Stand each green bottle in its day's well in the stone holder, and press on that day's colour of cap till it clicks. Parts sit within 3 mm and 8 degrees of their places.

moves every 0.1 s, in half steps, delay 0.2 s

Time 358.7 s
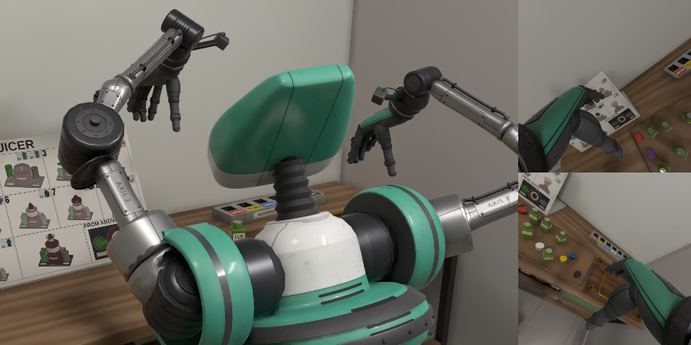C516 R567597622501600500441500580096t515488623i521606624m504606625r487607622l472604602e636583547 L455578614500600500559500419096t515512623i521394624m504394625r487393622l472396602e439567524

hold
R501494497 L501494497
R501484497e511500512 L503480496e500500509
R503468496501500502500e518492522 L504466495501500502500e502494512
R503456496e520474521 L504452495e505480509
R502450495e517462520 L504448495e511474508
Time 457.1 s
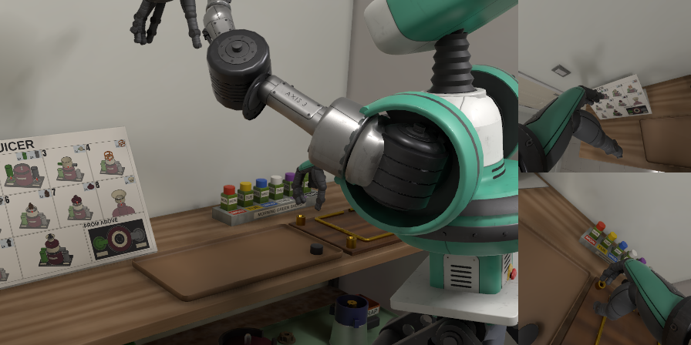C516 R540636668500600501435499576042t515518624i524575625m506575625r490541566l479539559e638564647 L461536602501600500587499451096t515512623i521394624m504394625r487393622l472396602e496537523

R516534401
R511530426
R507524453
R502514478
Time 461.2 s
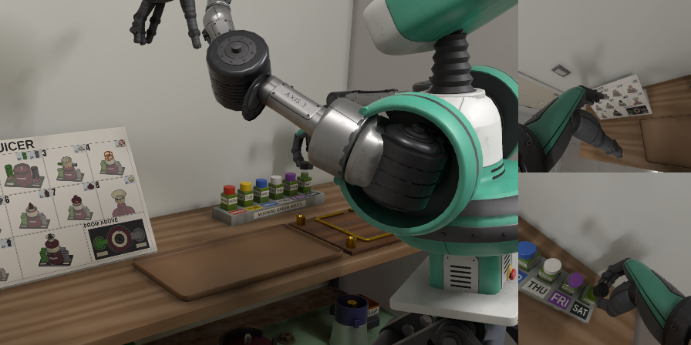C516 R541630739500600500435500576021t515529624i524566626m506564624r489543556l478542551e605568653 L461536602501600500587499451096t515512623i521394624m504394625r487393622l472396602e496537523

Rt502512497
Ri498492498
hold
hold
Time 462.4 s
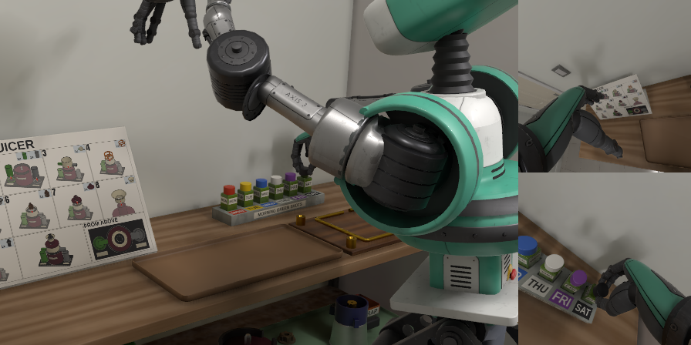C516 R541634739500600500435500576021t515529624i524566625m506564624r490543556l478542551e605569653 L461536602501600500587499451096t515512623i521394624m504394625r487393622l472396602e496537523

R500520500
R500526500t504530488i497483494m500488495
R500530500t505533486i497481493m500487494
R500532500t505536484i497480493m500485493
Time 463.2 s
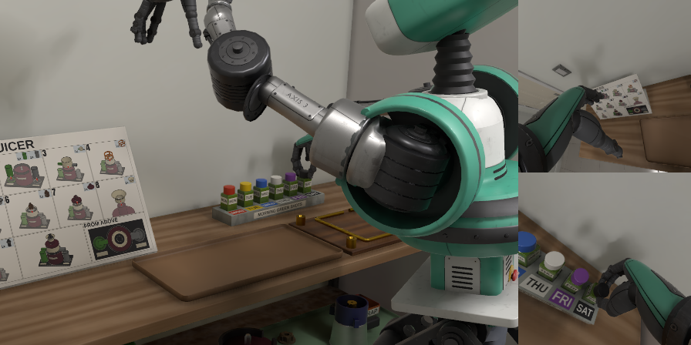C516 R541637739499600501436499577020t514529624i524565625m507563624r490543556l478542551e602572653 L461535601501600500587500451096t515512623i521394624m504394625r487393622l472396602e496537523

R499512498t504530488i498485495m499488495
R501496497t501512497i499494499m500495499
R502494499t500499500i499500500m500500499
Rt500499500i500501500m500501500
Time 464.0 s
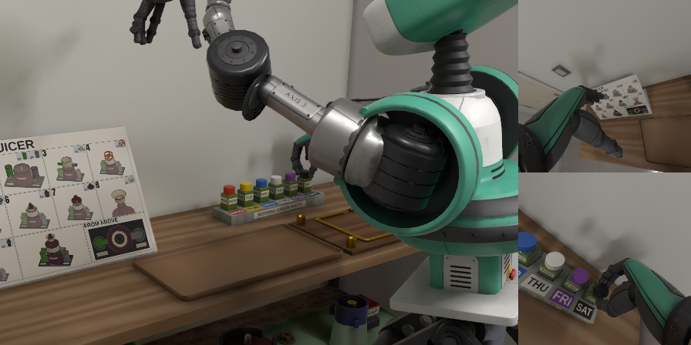C516 R541636739500600500435500576025t514526624i524567626m506565624r490543556l478542551e604571653 L461536602501600500587499451096t515512623i521394624m504394625r487393622l472396602e497537523

R515450481t501484499i500517499m500518500r500499503
R530442457t501485500i500515500m500517501r500498506l501498506
R547438439498500501500m500510501
R553442429t500497501l500500503
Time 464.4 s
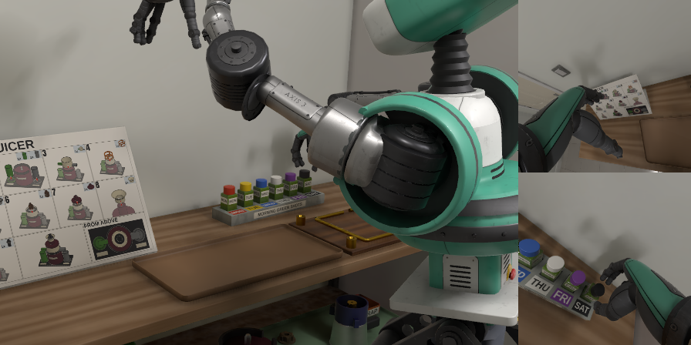C516 R543629737501600501435500576049t514515624i524579625m507578624r490542559l478541554e609568653 L461536602501600500587499451096t515512623i521394624m504394625r487393622l472396602e497537523

R546456440r500500502l500500502
R529472460r500500502
R514488479r500500502
Rr500500502l501500501
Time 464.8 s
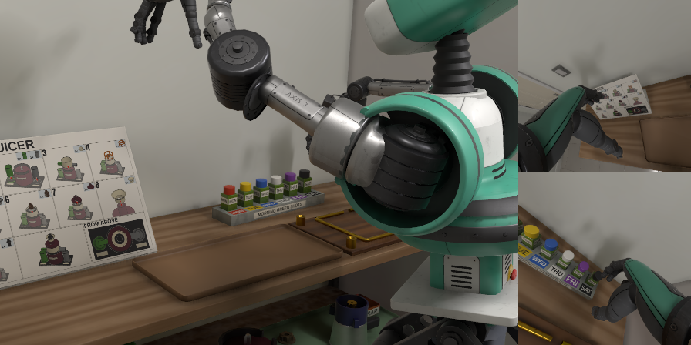C516 R553618725500600501435499576061t514509624i524585625m507585625r490541563l478539558e630563650 L461536602501600500587499451096t515512623i521394624m504394625r487393622l472396602e497537523

hold
hold
hold
hold
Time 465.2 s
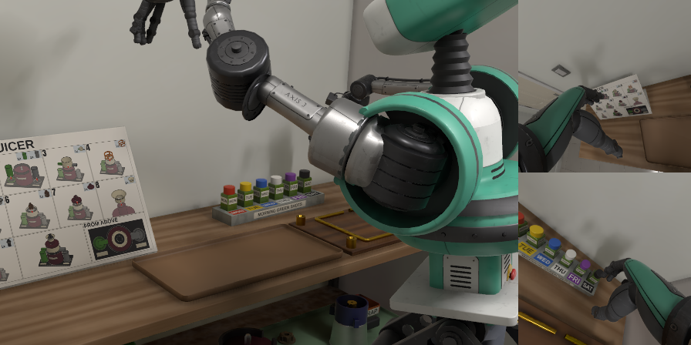C516 R554617723501600500435500576060t514509625i524585625m507585625r490541565l479539559e633563649 L461536602501600500587499451096t515512623i521394624m504394625r487393622l472396602e497537523

Rr500499501
hold
hold
hold
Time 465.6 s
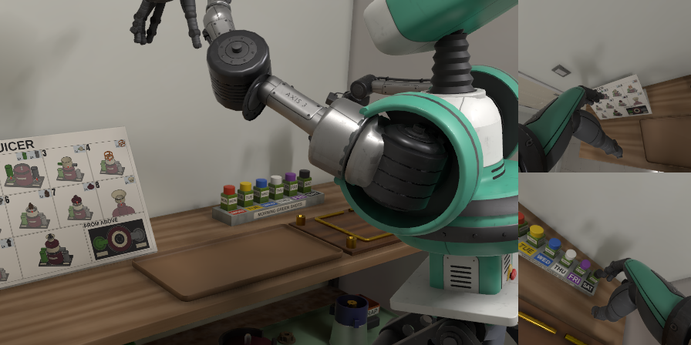C516 R554617723500600500435500576060t514509625i524585625m507585625r490540566l479539559e633563649 L461536602501600500587499451096t515512623i521394624m504394625r487393622l472396602e497537523

hold
hold
hold
hold
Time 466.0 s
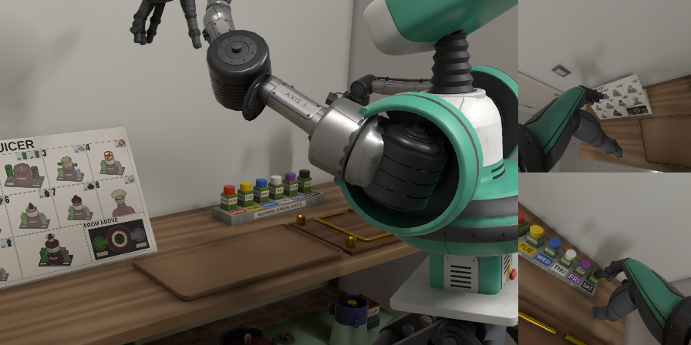C516 R554617723501600500435500576060t514509625i524585625m507585625r490540566l479539559e633563649 L461536602501600500587499451096t515512623i521394624m504394625r487393622l472396602e497537523

done
